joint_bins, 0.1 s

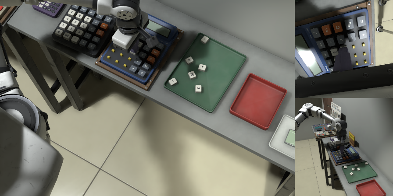R joints -62 107 93 123 77 79 -154, 642 2 52, -1 0 -100, -100 -8 1, 0. Torso joints 554. Camera 162 -487 1278, 28 28 -92, 59 -81 -6

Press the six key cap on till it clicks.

128 127 129 128 129 127 128 0 128
